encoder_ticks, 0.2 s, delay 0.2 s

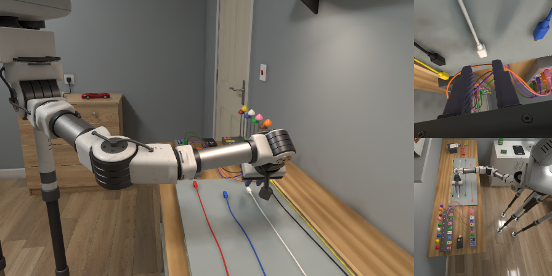R joints 35 74 -78 67 -65 86 100, 818 129 68, -25 66 -71, -94 -34 0, 24. Torso joints 641. Base. Camera 837 -734 442, -18 95 -28, 98 19 3
2445,2893,1156,2815,1313,3028,3189,24,641,0,0,2048

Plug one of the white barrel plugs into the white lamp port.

2446,2887,1151,2830,1307,3013,3198,24,641,0,0,2048
